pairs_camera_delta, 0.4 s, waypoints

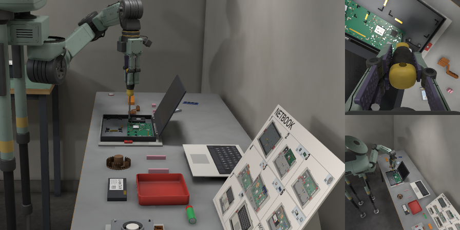R -153 -133 1906, -4 96 27, -58 -24 78, 31. Base. Camera 592, 4 -96 -28

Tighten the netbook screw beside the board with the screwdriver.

position x=+1 y=+2 z=-2 rotation rx=-1.6 ry=+49.2 rz=+14.2 grip=-9 | base forward=+0 left=+0 turn_left=+0.0
